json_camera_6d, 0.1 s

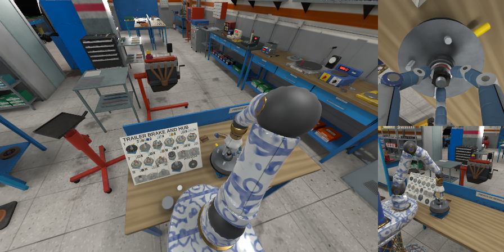R 233 153 738, 0 70 71, 77 -45 45, 38, tips 0 -27 147, 23 13 147, -24 14 147. Base. Head -15 46. Camera 1616, 0 -70 -72
{"arm": {"position": [0.233, 0.153, 0.738], "rotation": [-0.636, -0.551, 0.540, 0.772, -0.453, 0.446], "gripper": 0.038, "thumb": [0.000, -0.027, 0.147], "index": [0.023, 0.013, 0.147], "middle": [-0.024, 0.014, 0.147]}, "base": [0.000, 0.000, 0.000], "head": [-0.260, 0.799]}

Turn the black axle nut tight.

{"arm": {"position": [0.233, 0.153, 0.738], "rotation": [-0.924, -0.274, 0.265, 0.382, -0.658, 0.649], "gripper": 0.038, "thumb": [0.000, -0.027, 0.147], "index": [0.024, 0.014, 0.147], "middle": [-0.024, 0.013, 0.147]}, "base": [0.000, 0.000, 0.000], "head": [-0.259, 0.799]}
